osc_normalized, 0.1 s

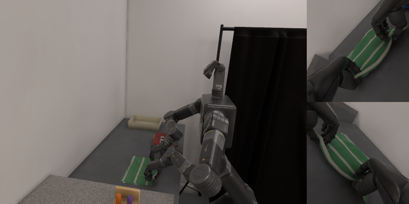R 328 30 26, 6 2 -100, 96 29 6, 12, tips 15 31 123, 21 57 126, 5 58 125, -14 61 123, -30 64 111. L 317 209 27, 6 -1 -100, -95 29 -6, 6, tips 16 -37 124, 21 -59 126, 3 -58 126, -14 -62 123, -30 -64 111. Base. Camera 178 1270 760, 15 -96 -26, -98 -17 6

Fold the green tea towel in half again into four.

[-0.008, 0.002, 0.000, -0.001, 0.013, 0.000, 0.11, 0.000, 0.000, 0.000, -0.001, 0.008, -0.001, -0.001, 0.009, -0.005, 0.000, 0.000, 0.000, 0.000, 0.000, 0.000, -0.008, -0.001, 0.004, 0.005, 0.012, 0.000, 0.02, 0.000, 0.000, 0.000, 0.000, -0.006, -0.004, 0.001, -0.008, 0.000, 0.000, 0.000, 0.000, 0.003, -0.007, 0.000, 0.000, 0.000, 0.000]
